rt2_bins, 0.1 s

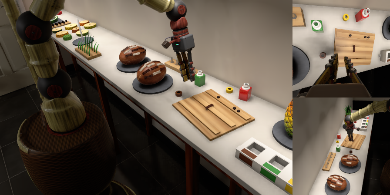R 567 -139 980, 5 -25 -97, 12 -96 26, 22. Base. Camera 48 -921 1510, 30 77 -55, 90 -43 -11

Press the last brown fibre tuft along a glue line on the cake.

0 132 113 119 136 130 127 213 128 128 128
